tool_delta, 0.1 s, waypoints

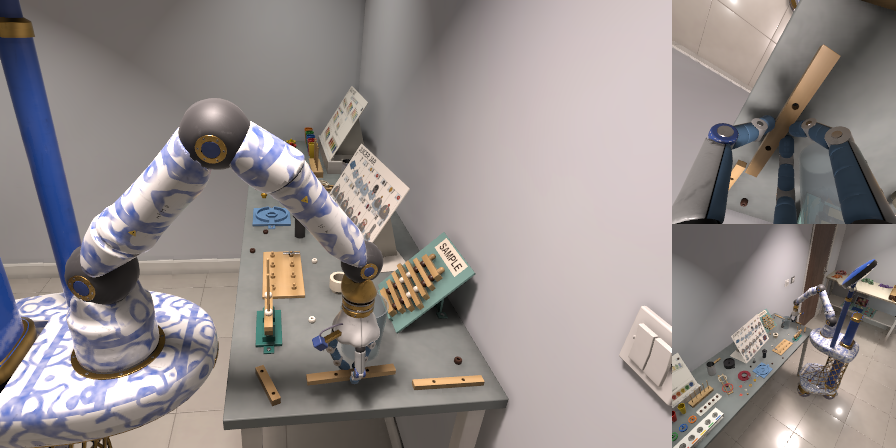R 69 651 653, 1 100 -1, -19 1 98, 15, tips 0 -20 147, 10 9 144, -10 10 144. Base. Camera 701, 2 45 89, 100 -5 0

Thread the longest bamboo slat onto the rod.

R520504470500500534486t500510496i496494497m504495497 B500500500
